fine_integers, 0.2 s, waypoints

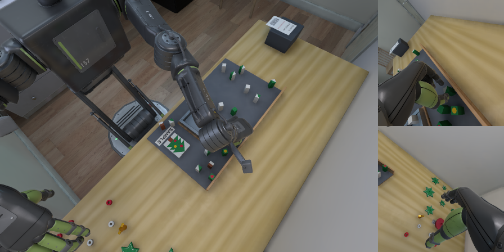R 479 -335 274, 0 0 -100, 100 0 0, 96, tips 15 -12 123, 21 106 124, 4 106 125, -13 107 122, -28 104 102. L 650 96 64, -1 1 -100, -25 -97 -1, 10, tips 15 -29 125, 15 -65 126, 6 -44 74, -10 -41 66, -21 -39 60. Base. Camera 673 -151 672, -28 28 -92, 77 64 -4
47902,-33531,27379,-22208,-22180,-8,9600,1494,-1202,12307,2112,10563,12425,394,10632,12533,-1255,10667,12163,-2815,10435,10223,64981,9609,6358,-31095,3895,110,1034,1506,-2889,12479,1520,-6473,12564,615,-4374,7377,-956,-4072,6557,-2093,-3930,5977,0,0,0

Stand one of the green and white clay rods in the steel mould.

47918,-33507,27377,-22209,-22188,14,9600,1492,-1200,12307,2112,10562,12425,393,10631,12533,-1256,10666,12164,-2816,10434,10224,64945,9510,5629,-31103,3893,116,1065,1523,-2832,12474,1506,-6445,12560,652,-4390,7340,-958,-4071,6554,-2070,-3933,5993,3,2,-1
